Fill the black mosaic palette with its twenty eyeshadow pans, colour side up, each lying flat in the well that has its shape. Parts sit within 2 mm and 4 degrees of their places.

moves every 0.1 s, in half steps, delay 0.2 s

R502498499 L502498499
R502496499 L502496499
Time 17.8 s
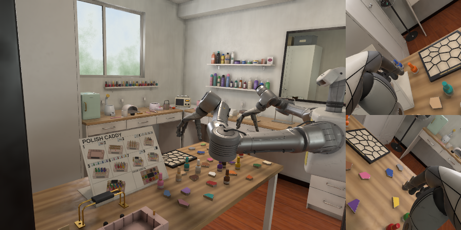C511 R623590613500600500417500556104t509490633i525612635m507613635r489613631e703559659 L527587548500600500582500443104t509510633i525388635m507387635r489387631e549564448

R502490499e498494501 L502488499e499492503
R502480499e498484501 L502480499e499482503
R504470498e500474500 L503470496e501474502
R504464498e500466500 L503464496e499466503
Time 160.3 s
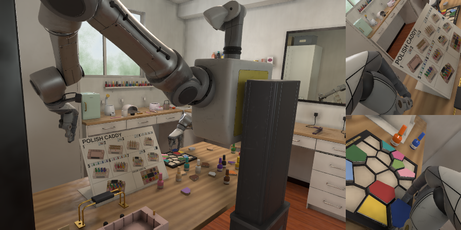C511 R508640640499600500424499435033t513516634i516581636m507549568r489547560e575550603 L412564450500600503507503400000t517459633i519446635m507453574r489456565e454464367

Rt499494500i500506500m500499503r500499503 Li500497500
Rt499494500m500498507r500499505 Li500497500
Rt500498500m500498508r500499506 Li500497500
Rt500498500m500500507r500499506 Li500497500
Rm500501505r500498505 Li500497500
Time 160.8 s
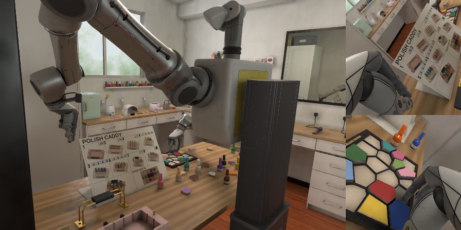C511 R508640640499600500424499435039t512512634i516587636m507547573r489546564e575550603 L412564451500600503507503400000t517459633i520446635m507453574r489456565e454464367

Rm500501504r500498504 Li500497500
Li500497500
Rt500500501 Li500497500
Li500497500
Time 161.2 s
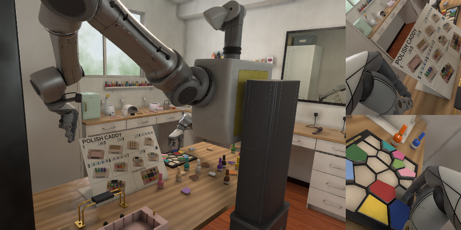C511 R508640640498600500424499435040t512511634i516588636m507547580r489544571e575550603 L412564451500600503507503400000t517459633i520446635m507453574r489456565e455464367

Li500497500
R504490498498498501500 Li500498500
R504470498498494501500
R502448495500488500500t500499500i500498500
R505430488500478500500t500501500
R511424474498466501500i500499500 Li499497500
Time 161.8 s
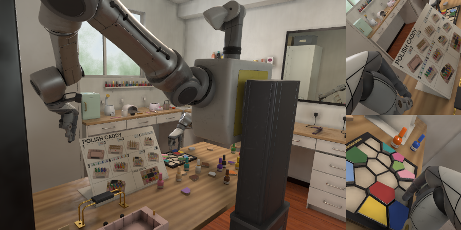C511 R508638640498600499425498434040t512511635i516588636m507547580r489543571e576548604 L412565451500600503507503400000t517459633i520446635m507453574r489456565e455464367

R515426456498454501500 Li499497500
R520436441499448498500 Li500497500
R523454430499444498500e500450512 Li500497500
R527470424497440499500e495462507 Li500497500
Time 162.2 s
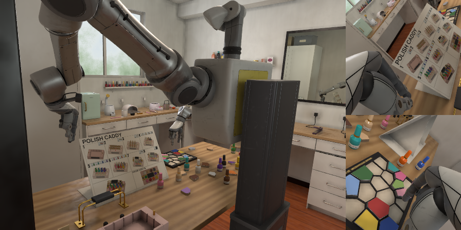C511 R510622635498600499443498418039t512512635i516586636m507547580r489543571e580536609 L412564451500600503507503400000t517459633i519446635m507453574r489456565e455464367

R527484424497440499500e484472504 Li500497500
R525492425496440497500e479482500 Li500497500
R525496425496438497500 Li500497500
R525498425499436498500t499498500i500498500 Li500497500
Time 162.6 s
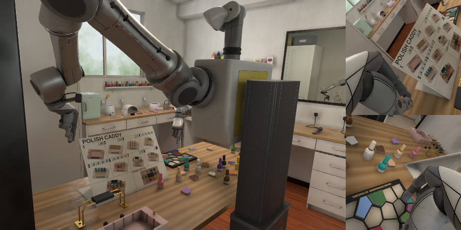C511 R514616619498600499483499401039t512512635i516586636m507547580r489543571e581526611 L412564451500600503507503400000t517459633i520446635m507453574r489456565e455465367

R524498428499436498500t500503499i501493499m500500499r500500499 Li500497500
R522498428498436496500t500499499i500501500m500499500r500500501 Li500497500
R522500428498438496500t500502499i499503500r500500501 Li500497500
R523498430499438498500t500503500i499504500m500500501 Li500498500
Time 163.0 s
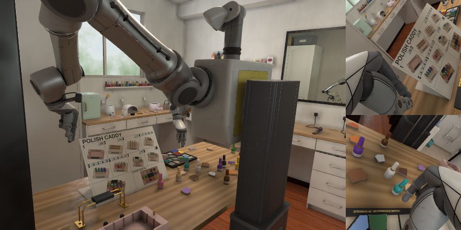C511 R519615603500600499530499405038t512511634i517584635m507547580r489543571e578522611 L412564451500600503507503400000t517459633i520446635m507453574r489456565e455465367

R525498429499436498500i500501500
R525498429499436498500
R524500428499438498500
R523500426499438498500e444488485
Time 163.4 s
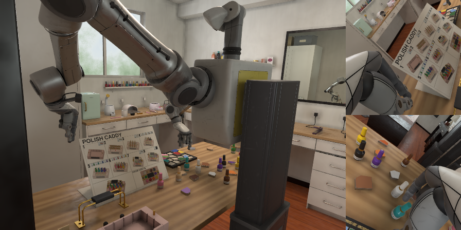C511 R522615590501600499566499425036t513514634i516586635m507547580r489543572e571519611 L412565451500600503507503400000t517459633i520446635m507453574r489456565e455465367

R526500427498438496500
R525500425499438498500
R526504422499438498500 Li500497500
R528512421501442497500 Li500497500
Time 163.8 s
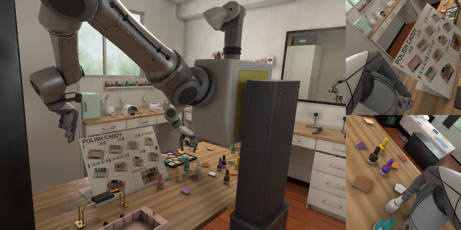C511 R527615572502600499595498468035t513516634i516586635m507547581r489544572e560516608 L412564451500600503507503400000t517459633i520446635m507453574r489456565e455465367

R528522421501444497500 Li500497500
R524536428500448500500 Li499497500
R520554441500454500500 Li499497500
R516560459499464498500 Li500497500
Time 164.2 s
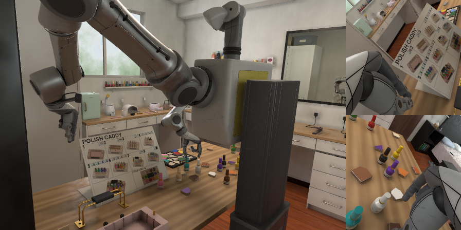C511 R532618555503600501599497513035t513516634i516586635m507547581r489543572e545520602 L412565450500600503507503400000t517459633i520446635m507453574r489456565e455465367

R511556478499474498500 Li500497500
R507540492500484500500 Li500497500
R504518498 Li500497500
R503502501499498503500 Li500497500
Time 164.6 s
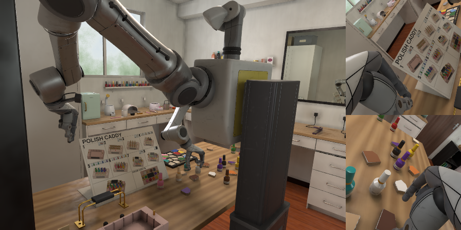C511 R535630545503600502591496540035t513516634i516586635m507547581r489543572e533531593 L412565450500600503507503400000t517459633i520446635m507453574r489456565e455465367

Li500497500
R502498499500500500500 Li500497500
R502504499 Li500498500
R503516501
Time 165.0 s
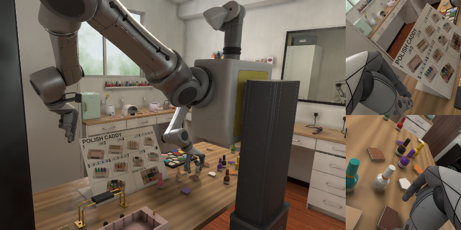C511 R535633545502600501590497544035t513516634i516586635m507547581r489543572e533532592 L412564451500600503507503400000t517459633i520446635m507453574r489456565e455465367

R501526502
R501532502 Li500497500
R503534501 Li500497500
R503528501 Li500497500
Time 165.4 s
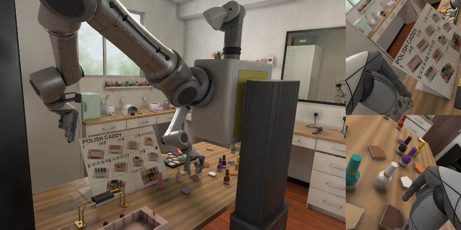C511 R535636545503600502590497543035t513516634i516586635m507547581r489543572e533535591 L412565450500600503507503400000t517459633i520446635m507453574r489456565e455465367

R502518499 Li500497500
R502508499 Li500497500
Li500497500
Rt500499500i500499500 Li499497500
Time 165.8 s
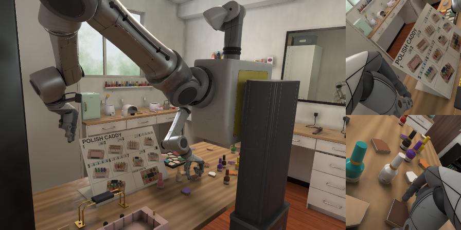C511 R535642545503600502590497543035t513516634i516586635m507547581r489543572e533539589 L412565451500600503507503400000t517459633i520446635m507453574r489456565e455465367

Rt500502500i500495500 Li499497500
Li500497500
Rt501503500i500495500 Li500498500
Rt501503500i500495500
Ri500495500
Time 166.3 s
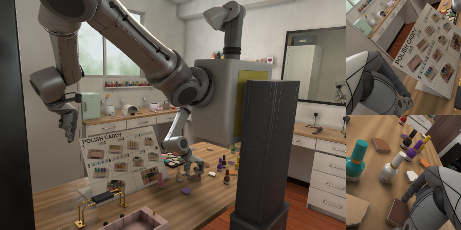C511 R535643545503600502590497543032t513517634i516583635m507547581r489543572e533540589 L412565451500600503507503400000t517459633i519446635m507453574r489456565e455465367

Rt501503500i500495500 Li500497500
Rt501504500i500495500 Li500497500
Rt500501500i500498500 Li500497500
Rt500507499i501493498m500500498r500500498 Li500497500
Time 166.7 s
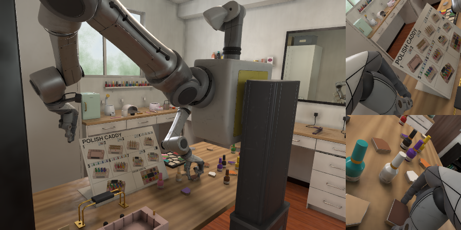C511 R535643545503600502590497543026t514520634i516577636m507547581r489543572e533540589 L412565451500600503507503400000t517459633i520446635m507453574r489456565e455465367

Rt501512498i502487497m500500496r500500497 Li500497500
Rt501514498i502486497r500500497 Li500497500
Rt501515497i501486497m500500497r500500497 Li500497500
Rt501515497m500500497r500500497 Li500497500
Rt501515498m500500497r500500497 Li500497500
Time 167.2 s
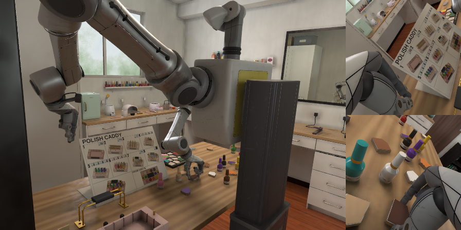C511 R535643545503600502590497543025t514520634i517576635m507547577r489544568e533540589 L412565451500600503507503400000t517459633i520446635m507453574r489456565e455465367

Rt501515498m500500497r500500497 Li500497500
Rt501515498m500500497r500501497 Li500497500
Rt501515497m500500497r500501497 Li500497500
Rt501515497m500500497r500501497 Li500497500
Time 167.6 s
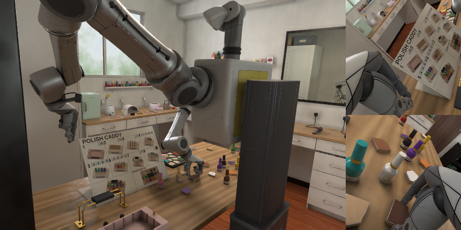C511 R535643545503600502590497543024t514521634i516576635m507547573r489544565e533540589 L412565451500600503507503400000t517459633i520446635m507453574r489456565e455465367

R504500500t501515497m500500497r500501498 Li499498500
R505500502t501514497m500501498
Rt501514498m500501498r500502499
Rt501515498 Li500497500
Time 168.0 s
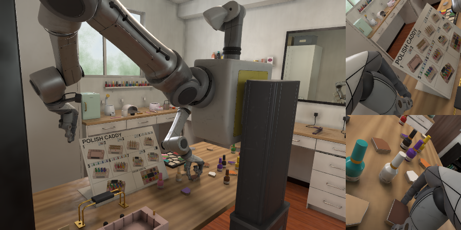C511 R535643545503600502590497543024t514521634i516576635m507547570r489545561e533540589 L412565450500600503507503400000t517459633i520446635m507453574r489456565e455465367

Rt501515498 Li500497500
Rt501515497 Li500497500
R503490501500502500500t500515497 Li500497500
R503472501500506500500t500515497 Li500497500
R501454502500516500500t500514497 Li500497500
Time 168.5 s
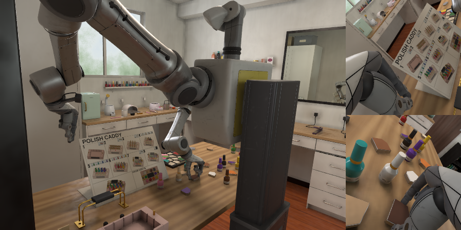C511 R535643545503600501590497543025t514521634i516576635m507548568r489547560e533539590 L412565450500600503507503400000t517459633i519446635m507453574r489456565e455465367

R500442504500532500500t500514497 Li500497500
R496438509500546500500t500515497 Li500497500
R489436517500556500500t500515498 Li500497500
R482440526498564501500t500515498e555456543 Li500497500
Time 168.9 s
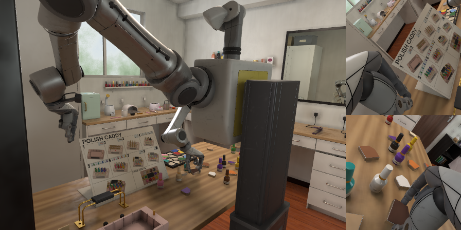C511 R534632546503600501596497527025t514521634i516576635m507548568r489547560e536534594 L412565450500600503507503400000t517459633i520446635m507453574r489456565e455465367

R479450532498568501500t500515497e564464542 Li500497500
R474460535500568500500t500515497 Li500497500
R473470538500568500500t500515497 Li500497500
R472478540498568501500t500514497i502485497 Li500497500
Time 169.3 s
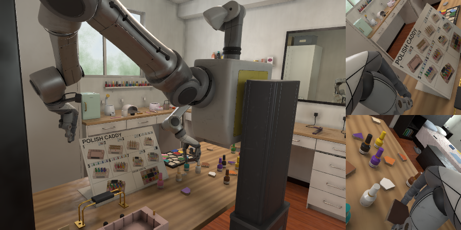C511 R530620552503600500598497479025t514521634i516576635m507548568r489547560e548525603 L412565451500600503507503400000t517459633i520446635m507453574r489456565e455465367

R471486543498568501500t500514497 Li500497500
R470490541500568500500t500514497 Li500497500
R470494541501568502500t500515497 Li500498500
R470498541499568503500t500515497
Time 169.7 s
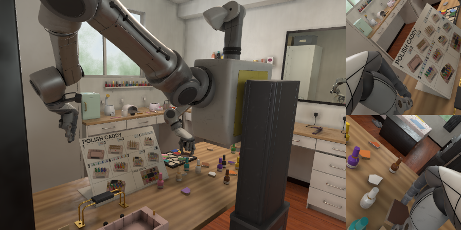C511 R523616561503600498575497434025t514521634i516576635m507548568r489547560e562523608 L412564451500600503507503400000t517459633i520446635m507453574r489456565e455465367

R473502542499568503500t500515497
R471504543501568502500t500515497
R470506541501568502500t500515497
R470510541501568502500t500515497
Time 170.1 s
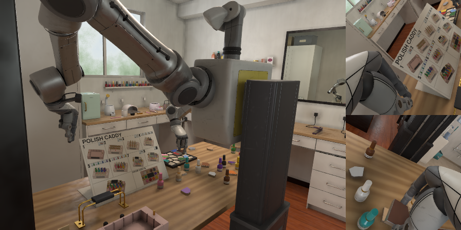C511 R517615570502600497533497405025t514521634i516576636m507548568r489547560e574524611 L412565451500600503507503400000t517459633i520446635m507453574r489456565e455465367

R471518543501568502500t500515497e536508503
R470524541501568502500t500515497e532516501
R470534541502568504500t500515497e533526498
R475546534502566504500t500515497
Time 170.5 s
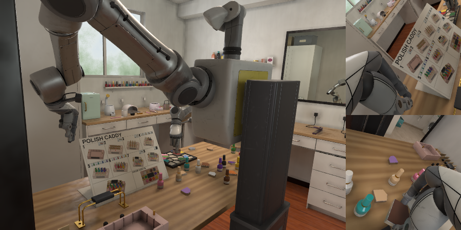C511 R510618579501600497482497402025t514521634i516576636m507548568r489547560e582526611 L412564451500600503507503400000t517459633i520446635m507453574r489456565e455465367

R482556526501562502500t499515497
R489558517501552502500t499515497
R496554509502538504500t499515497
R499540503502524504500t499515497 Li500497500
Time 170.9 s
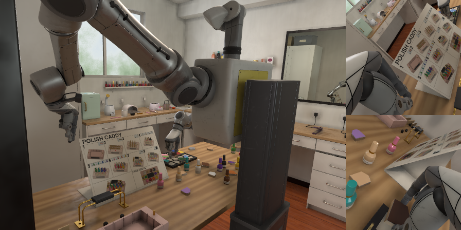C511 R504629586500600497439498421025t514521634i516576636m507548568r489547560e588532610 L412564451500600503507503400000t517459633i520446635m507453574r489456565e455464367

R502520499t499515497 Li500497500
Rt499515497 Li499497500
Rt499515497 Li499497500
Rt499515497 Li500497500
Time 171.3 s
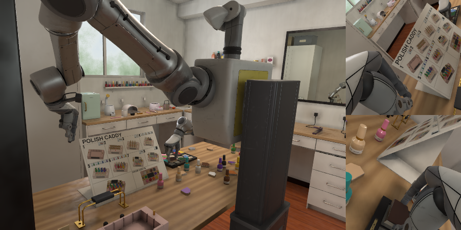C511 R504635587498600498428497431025t514521634i516576636m507548568r489547560e591538609 L412564451500600503507503400000t517459633i520446635m507453574r489456565e455464367

R502500499t499515497 Li500497500
R500504500500502500500t499515497 Li500497500
R499508498t499515497 Li500497500
R499512498t499515497 Li500497500
R502512499501500502500t499515497 Li500497500
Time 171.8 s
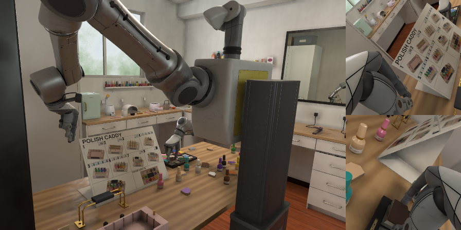C511 R503636587498600498427497431025t514521634i516576636m507548568r489547560e591538609 L412564451500600503507503400000t517459633i520446635m507453574r489456565e455464367

R502510499t499515497 Li500497500
R502508499t499515497 Li500497500
R502506499t499515497 Li500497500
R502504499t499508499i501492499 Li500497500
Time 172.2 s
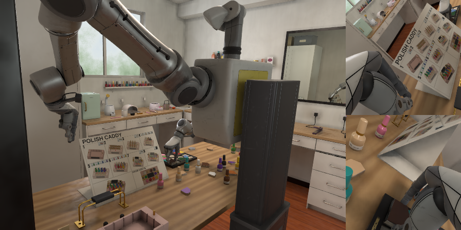C511 R503639587498600498427497431025t514521634i516576636m507548568r489547560e590540608 L412565451500600503507503400000t517459633i520446635m507453574r489456565e455464367

Rt500501500i500499500 Li500498500
Rt500499500i500501500
hold
Ri500502500
